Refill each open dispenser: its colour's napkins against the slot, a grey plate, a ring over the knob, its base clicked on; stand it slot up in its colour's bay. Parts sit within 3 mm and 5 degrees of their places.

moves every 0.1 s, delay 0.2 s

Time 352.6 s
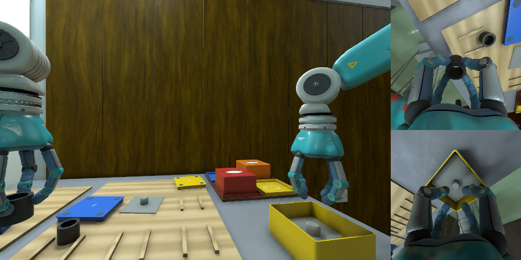C500 R561532326497600499513499401036t500475623i524500623m500525623r475500623e608448279 L433528305500600500451500587032t500522622i522500622m500477622r477500622e375453267 E500500

Li479501490r521501490
Li479501490r521501490
Li479501490r521501490
R501499499 L501498499i479501490r521501490 B498501497
Li479501490r521501490 B492501486
Li479501490r521501490 B483501472
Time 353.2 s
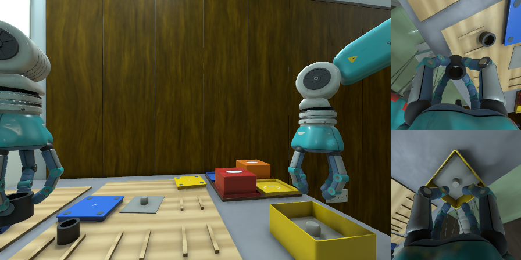C500 R561531326497600498513499401036t500475623i524500623m500525623r475500623e608446278 L433528305500600500451500587032t500522622i522500622m500477622r477500622e375453267 E500500

L501498497i479501490r521501490 B475500462
Li479501490r521501490e503497501 B469499453
R500498499 L500499500i479501490r521501490 B464498440
R502499499 Li479501490r521501490 B461497430
Li479501490r521501490 B461496422
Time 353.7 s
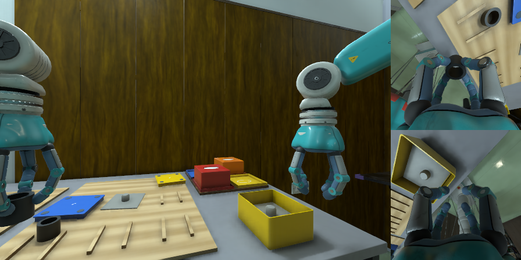C500 R561531326497600498513499401036t500475623i524500623m500525623r475500623e608446278 L434528305500600500451500587032t500522622i522500622m500477622r477500622e376452267 E500500

L501499500i479501490r521502490 B462494418
Li479502490r521502490 B464494415
R501499500 Li479502490r521502490 B469492418
Li479502490r521502490 B475490428
Li479502490r521502490 B484489442
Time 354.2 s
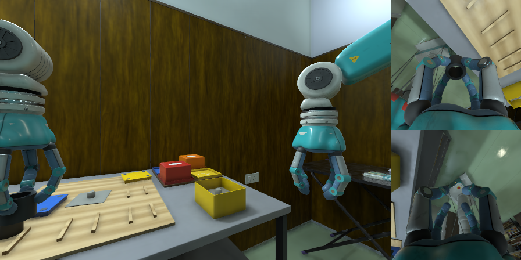C500 R562531326497600499513499401036t500475623i524500623m500525623r475500623e607446282 L434527305500600500451500587032t500522622i522500622m500477622r477500622e375452267 E500500

L499500501i479502490r521502490 B494488456
R500500502 L500500501i479502490r521502490 B504487466
R499500502 Li479502490r521502490 B515486472
L499499500i479502490r521502490 B527486474
Li479502490r521502490 B537485474
